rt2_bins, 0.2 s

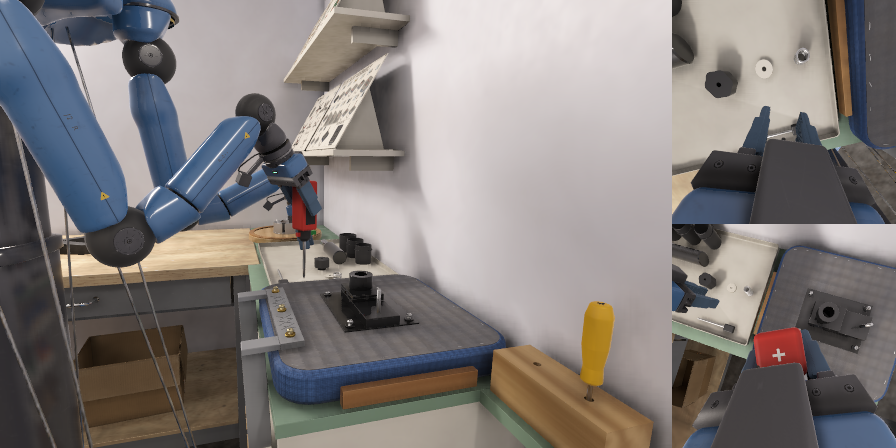R 450 96 261, 41 35 -84, 66 -75 0, 46. L 437 358 118, 21 -4 -98, -20 -98 0, 39. Base. Camera 491 -733 368, 3 98 -17, 100 -3 1

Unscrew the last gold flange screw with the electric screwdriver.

0 156 129 123 128 129 124 157 128 128 128 128 128 128 149 128 128 128
